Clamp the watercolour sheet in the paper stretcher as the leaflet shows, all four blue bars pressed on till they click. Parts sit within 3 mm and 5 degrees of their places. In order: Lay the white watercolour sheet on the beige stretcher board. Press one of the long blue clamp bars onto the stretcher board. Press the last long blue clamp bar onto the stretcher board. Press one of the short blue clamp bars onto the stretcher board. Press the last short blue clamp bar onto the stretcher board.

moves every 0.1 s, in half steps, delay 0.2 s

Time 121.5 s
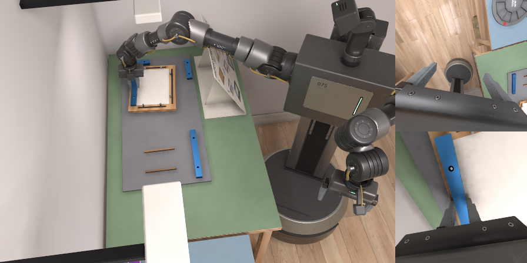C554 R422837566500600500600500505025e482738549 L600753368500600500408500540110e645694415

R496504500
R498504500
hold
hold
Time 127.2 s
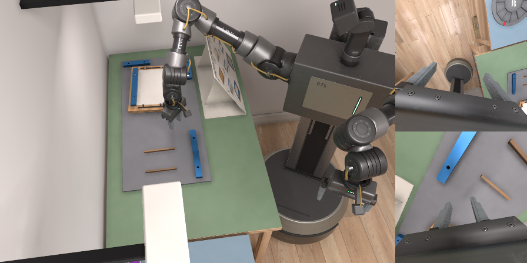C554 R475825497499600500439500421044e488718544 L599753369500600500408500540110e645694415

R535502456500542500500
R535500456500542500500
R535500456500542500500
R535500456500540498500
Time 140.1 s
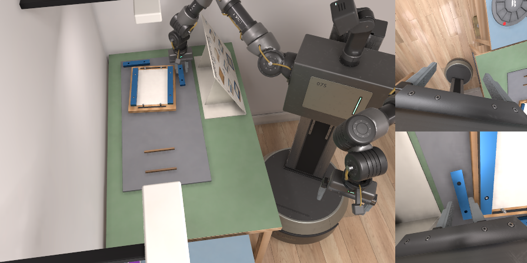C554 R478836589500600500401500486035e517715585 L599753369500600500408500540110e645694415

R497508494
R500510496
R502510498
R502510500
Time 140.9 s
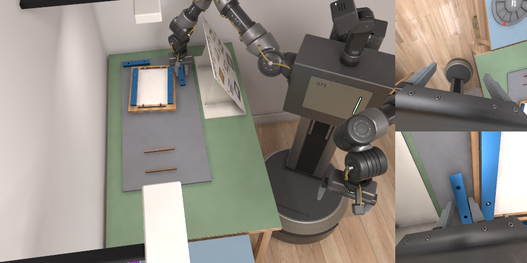C554 R477840588500600500401500486035e515718586 L599753369500600500408500540110e645694415

R500510500
R500510500
R500508500
hold
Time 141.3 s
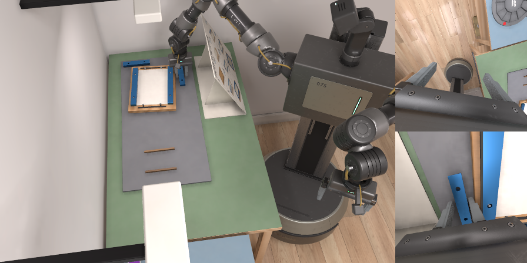C554 R477842588500600500401500486035e514720586 L599753369500600500408500540110e645694415

R500502500
hold
hold
R500498500500500500465
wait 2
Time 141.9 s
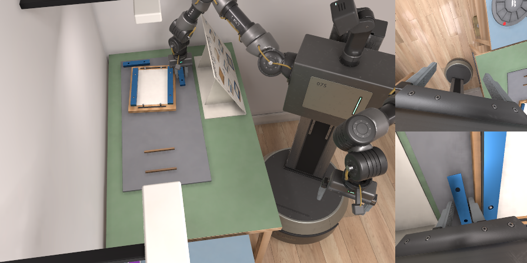C554 R477843588500600500401500486035e513720586 L599753369500600500408500540110e645694415

hold
R502494500
R502470500
R504442500502502500500
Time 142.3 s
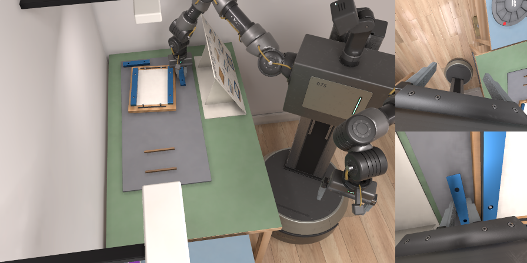C554 R477842588500600500401500486025e514720586 L599753369500600500408500540110e645694415

R499420490502510500500
R494416479500520500500
R482440468498530500500
R475472461498536500500
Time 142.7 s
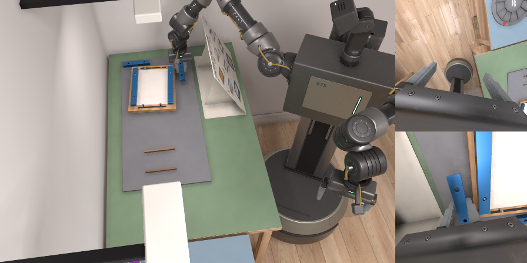C554 R477829586500600501400500493025e518710584 L599753369500600500408500540110e645694415

R471494457500540500500
R469500455500542500500
R471500455500542500500
R473498455500542500500
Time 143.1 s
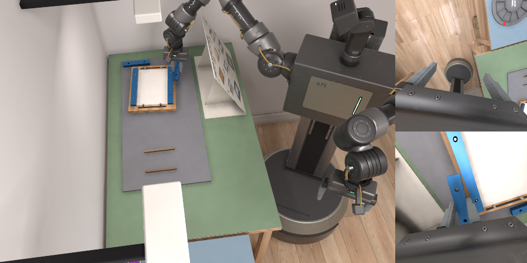C554 R472825578500600500402500518025e517710582 L599753369500600500408500540110e645694415

R473500457500540500500
R471500457500540500500
R471500455500542500500
R471500455500542500500
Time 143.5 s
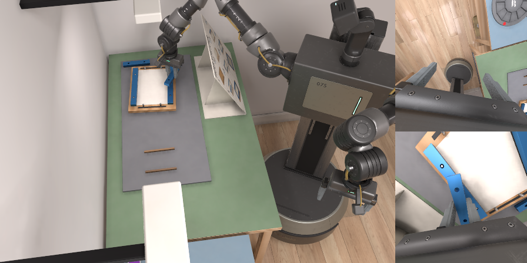C554 R466825569500600500411500545025e512713580 L599753369500600500408500540110e645694415

R471500455500540500500
R471500457500540500500
R471498457500540502500
R473500457500542502500
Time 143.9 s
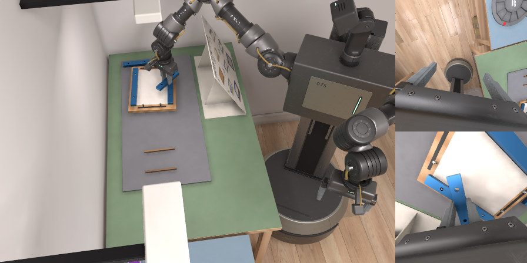C554 R460825561500600500426500568025e507716577 L599753369500600500408500540110e645694415

R473500455500542500500
R471500455500542500500
R471500455500540500500
R471500457500540500500
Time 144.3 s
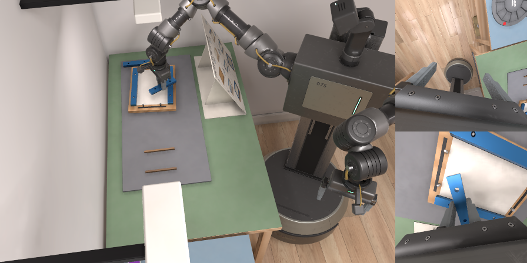C554 R455825552500600500449500586025e502720574 L599753369500600500408500540110e645694415

R471498455500542500500
R473500455500542500500
R473504455500540502500
R473510459500538502500
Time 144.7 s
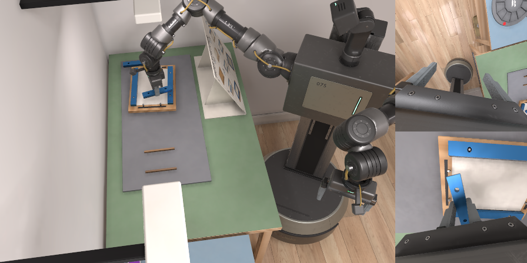C554 R449825544501600501474500597025e496725570 L599753369500600500408500540110e645694415

R478520468500530500500
R488530481500518500500
R495528493500508500500
R500518498
